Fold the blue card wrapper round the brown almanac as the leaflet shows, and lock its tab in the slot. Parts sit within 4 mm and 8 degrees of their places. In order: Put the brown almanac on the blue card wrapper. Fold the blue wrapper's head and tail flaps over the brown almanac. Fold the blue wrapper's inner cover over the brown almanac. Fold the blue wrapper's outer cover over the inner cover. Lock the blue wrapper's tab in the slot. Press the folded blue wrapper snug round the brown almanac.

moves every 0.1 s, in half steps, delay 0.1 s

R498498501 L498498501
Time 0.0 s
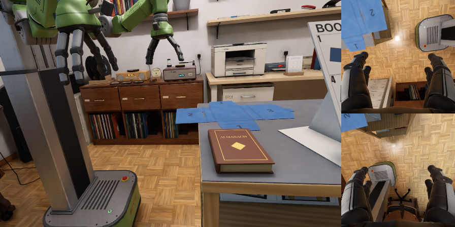C519 R454510359506600504480505402126t518426647i518574647m482574647r482426647e397477405 L494510454502600491404504526126t518574647i518426647m482426647r482574647e427467494

B500501498
B502505494
B504510489
L499500506 B506515483
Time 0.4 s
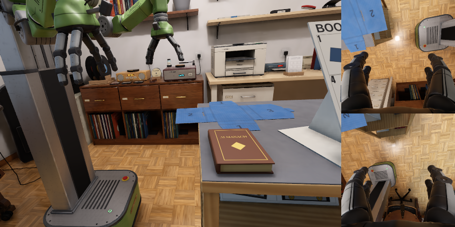C519 R453510359506600504478506403126t518426647i518574647m482574647r482426647e397477406 L495510453502600491404504528126t518574647i518426647m482426647r482574647e429467495

B507520477
B509525471
B512529466
B514533461
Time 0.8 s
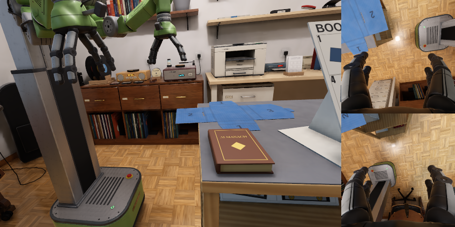C519 R449510363507600504470505405126t518426647i518574647m482574647r482426647e397477414 L498510453501600491407504536126t518574647i518426647m482426647r482574647e436467501

B515538456
B517541452
B519545447
B520549442
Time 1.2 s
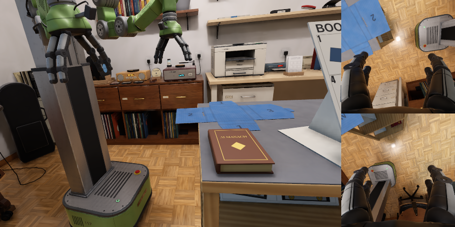C519 R443510370507600503457506410126t518426647i518574647m482574647r482426647e399477428 L505510452500600491413504549126t518574647i518426647m482426647r482574647e450467508

B522552438
B524555434
B525558431
B526560429
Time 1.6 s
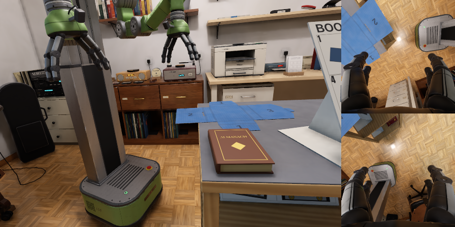C519 R435510381508600501440506420126t518426647i518574647m482574647r482426647e404477446 L512510449498600491424504565126t518574647i518426647m482426647r482574647e470467514

B527562426
B528564423
B529566422
B529566421
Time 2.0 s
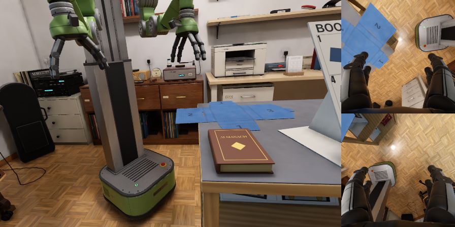C519 R430510395508600499423506436126t518426647i518574647m482574647r482426647e415477465 L521510443496600492441504581126t518574647i518426647m482426647r482574647e494467517

B530567420
B530568419
B530567420
B530567419
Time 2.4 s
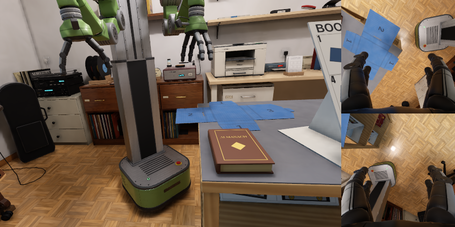C519 R428510410507600497410505457126t518426647i518574647m482574647r482426647e430477483 L528510435494600493463504593126t518574647i518426647m482426647r482574647e520467513

B530567420
B529565422
B528565423
B528563424
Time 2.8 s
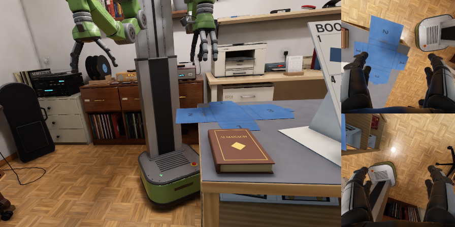C519 R430510426506600496402505480126t518426647i518574647m482574647r482426647e449477495 L533510426492600495486504599126t518574647i518426647m482426647r482574647e544467503

B527561427
B526559430
B524557433
B523554436
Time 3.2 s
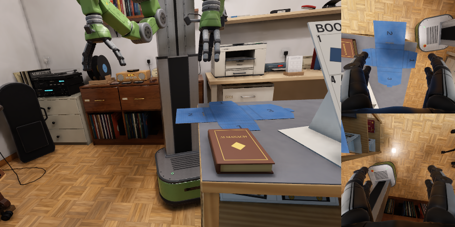C519 R436510440505600494400505504126t518426647i518574647m482574647r482426647e469477503 L535510416491600497510504599126t518574647i518426647m482426647r482574647e562467490

B521550441
B519547445
B517543449
B516539453
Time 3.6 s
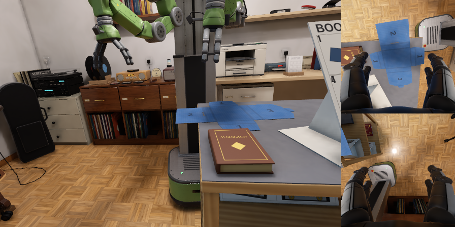C519 R441510448504600494402505518126t518426647i518574647m482574647r482426647e485477505 L536510409491600498525504597126t518574647i518426647m482426647r482574647e575467477

B515535459
B513531464
B510526469
B508522474
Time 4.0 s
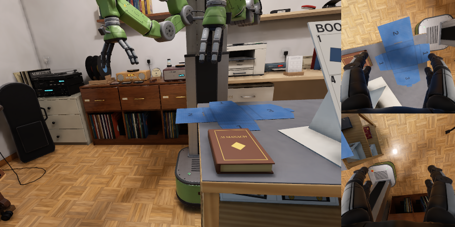C519 R445510453503600493405505530126t518426647i518574647m482574647r482426647e496477506 L535510404490600499536504593126t518574647i518426647m482426647r482574647e582467467

B506517480
B505512485
B503507491
hold
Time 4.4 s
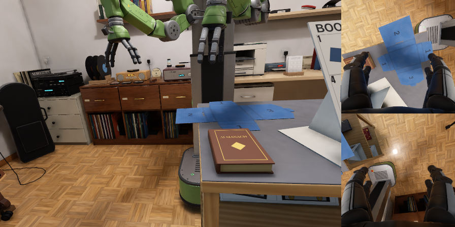C519 R447510456503600493406505534126t518426647i518574647m482574647r482426647e500477505 L535510402490600500540504592126t518574647i518426647m482426647r482574647e585467463

hold
hold
hold
hold
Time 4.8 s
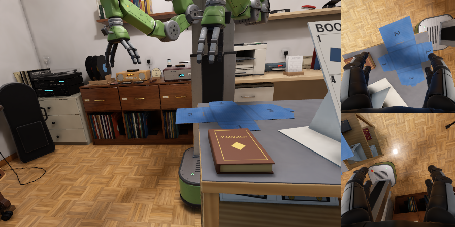C519 R447510456503600493406506534126t518426647i518574647m482574647r482426647e500477505 L534510402491600500540504592126t518574647i518426647m482426647r482574647e585467463

hold
hold
hold
hold
hold
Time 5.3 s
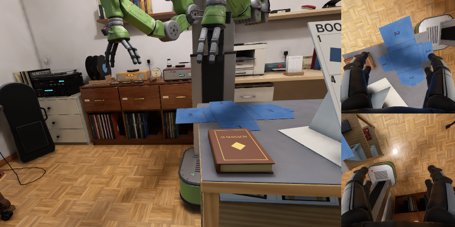C519 R447510456503600493406505534126t518426647i518574647m482574647r482426647e500477505 L534510402491600500540504592126t518574647i518426647m482426647r482574647e585467463

hold
hold
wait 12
R499508498505478514500t500503500i500497500m500497500r500503500 L513510491488518489500t500497500i500504500m500504500r500496500
R495518493509454528500t500505500i500495500m500495500r500505500 L522520480475536481500t500491500i500509500m500509500r500491500
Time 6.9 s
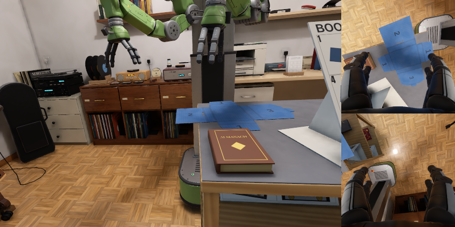C519 R447510456502600494405504532126t518426647i518574647m482574647r482426647e501478505 L535510402492600499542505591126t518574647i518426647m482426647r482574647e584467463

R494520487511446534500 L524522474471544476500t500488500i500512500m500512500r500488500
R493516483511446534500t500504501i500494502m500494502r500506502 L521518471470544474500t500490500i500511500m500511500r500489500
R491514477511448534500t500516503i500476504m500476504r500524504 L516514470470544474500t500492500i500511500m500511500r500489500
R491512472514448534500t500502501i500496501m500496501r500504501e516520509 L511512470470542474500t500494500i500511500m500511500r500489500
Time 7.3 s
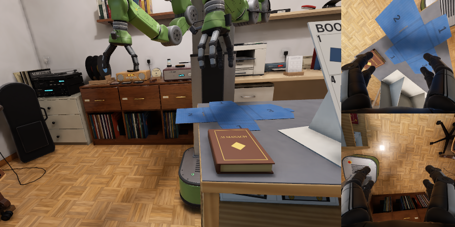C519 R444514453479598499403479492118t518432647i518567648m482567648r482433648e504485506 L539515395505597478570512570106t518561647i518440647m482440647r482560647e585470467

R492508467515448536500t500511502i500482502m500482502r500518502e514514510 L506510469470542474500t500495500i500511500m500511500r500489500e501510512
R496506462514450534500t500492497i500513496m500513496r500487496 L503508469470542474500t500494500i500511500m500511500r500489500
R498506458515450536500 L500504471472544473500t500493499i500511495m500511495r500489495
R497504456516452538500 L496502473472544473500t500492500i500511491m500511491r500489491
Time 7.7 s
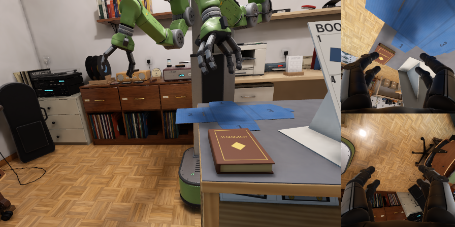C519 R441516443452588497426458448110t518435647i518562648m482562648r482438648e507488508 L540517386513587452593507537081t518552647i518455646m482455646r482545646e586473471

R499502452517452539500 L492502474472542473500t500492499i500512485m500512485r500488485
R498500451518454541500t500499500i500502500m500502500r500498500 L492502474471542472500t500491496i500512488m500512488r500488488
R498498451518456541500 L491502477471542472500t500491492i500505493m500505493r500495493
R498496451521456541500 L490502478472540470500t500491489i500504497m500504497r500496497
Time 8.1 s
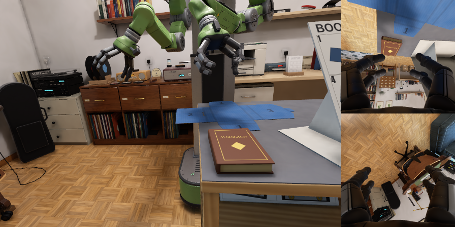C519 R439516433433574490457451424120t518432646i518568646m482568646r482432646e508492509 L538517380511573433599493509058t518542644i518469632m482469632r482531632e588478475

R499494452522458543500 L488502479472540470500t500488488i500503499m500503499r500497499
R497490453522460546500 L486502480472540470500t500489494i500504498m500504498r500496498
R499486452522462546500 L489502481471540469500t500491501i500515494m500515494r500485494
R500484454522462546500 L492502481470538467500t500505502i500500501m500500501r500500501
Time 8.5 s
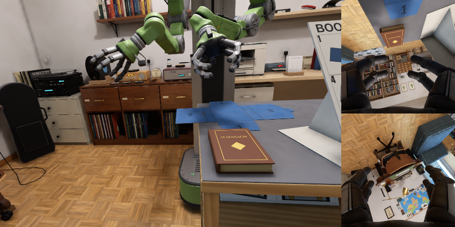C519 R438514422418552478499460409120t518432646i518568647m482568647r482432647e509494509 L535517375503556417594470483040t518529633i518473630m482473630r482527630e591482478

R503480452523462547500 L492502481472538466500t500502497i500497502m500497502r500503502
R508478451523462547500 L492500481472538466500t500499495i500492503m500492503r500508503
R515476451523464547500e502502506 L493500483470536467500t500497497i500497501m500497501r500503501e517512510
R520476452523464547500e501500504 L495498482470536467500e516510509
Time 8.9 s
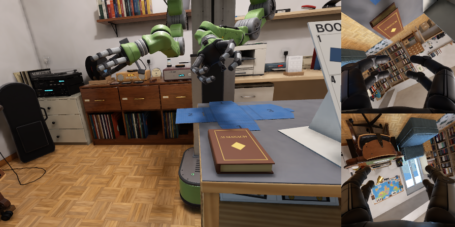C519 R439509410412528461536483408120t518432646i518568647m482568647r482432647e509496510 L532517370490538408575442468040t518529631i518472631m482472631r482528631e594485481

R527480450524462546500 L495496482472536466500e515510507
R534482450524462546500 L496496483472536466500e513510505
R539482451523464547500 L497496485471536464500
R545486452523464547500 L499494488471536464500
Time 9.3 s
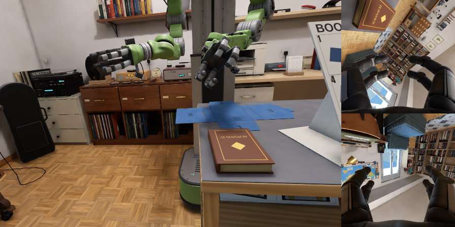C519 R445504397420508441560517422120t518432646i518568647m482568647r482432647e509497511 L530516366473523407547419466040t518528631i518472631m482472631r482528631e597487481

R552492455524462546500 L502492489472536466500
R555498457526462548500 L504492492469536465500
R556504462526464548500 L507492495469536465500
R560506464524464546500 L511492498472536466500
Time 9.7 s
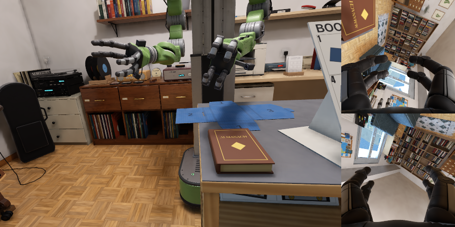C519 R457503386438497421566553446120t518432646i518568647m482568647r482432647e509498511 L529514364453512413515404478040t518528631i518472631m482472631r482528631e600490482

R561512468524462546500 L514494500472536466500
R558516472523464547500 L516496506471536464500
R558516475524464549500 L518498509473536465500
R559516477524464549500 L521498512473536465500
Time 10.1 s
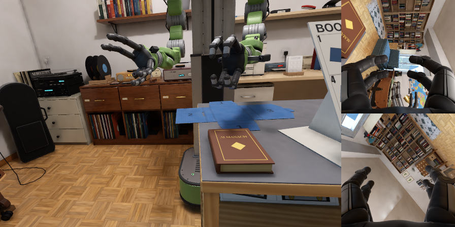C519 R472506378463496407552582476120t518432646i518568647m482568647r482432647e509499511 L532513364434510426486401500040t518528631i518472631m482472631r482528631e602491480

R560516481523466547500 L524500517472536466500
R561514480522466550500 L526502521473538465500
R563510479521468551500 L529504524473538465500
R566504476519468552500e497488478 L533504526473538465500
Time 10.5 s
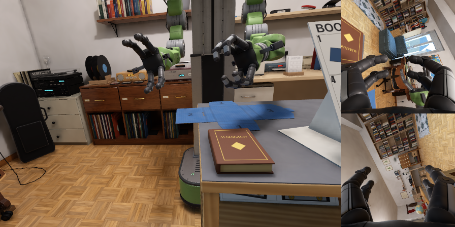C519 R486510372488504401520598502120t518432646i518568647m482568647r482432647e509498509 L537514368419516444464411527040t518528631i518472631m482472631r482528631e603491478

R570500474519468552500e496488473 L536506528473538465500
R572494470519470552500e498480465 L539508529473538465500e504494485
R574492466517470554500e500488478 L545508530475538466500e510492476
R577492464517470554500 L548508530475540466500
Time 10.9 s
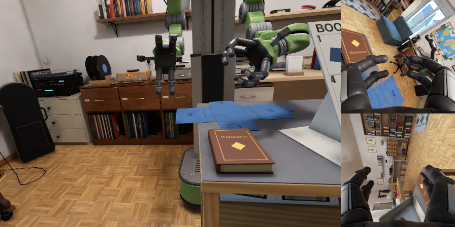C519 R502511366507519402478596517120t518432646i518568647m482568647r482432647e508495502 L545517375412528463454431556040t518528631i518472631m482472631r482528631e605490474

R574492464519472552500 L553506532473540465500
R573492465519472552500 L558504531473540465500
R569494467520472554500 L562500530475540466500
R563496469520474554500 L565498531475542466500
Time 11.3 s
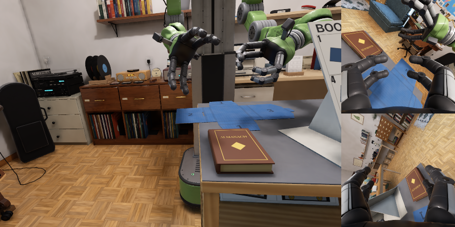C519 R519511357516537409438576520120t518432646i518568647m482568647r482432647e510490490 L558519382413545481460456580040t518528631i518472631m482472631r482528631e608487470

R555494470523476555500 L569494530475542466500
R548496472525476554500 L572488528474542469500
R542492473526478552500 L576482526475544471500
R535492476529480553500 L575476524474544472500
